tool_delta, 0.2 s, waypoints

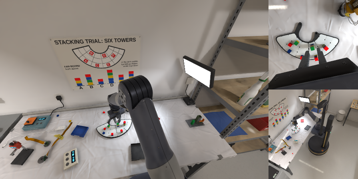R -128 674 480, 0 100 0, 83 0 56, 28. Base. Head -8 38. Camera 758, 0 62 79, 100 0 0

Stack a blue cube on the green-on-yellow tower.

R500500500500500500500 B500514500
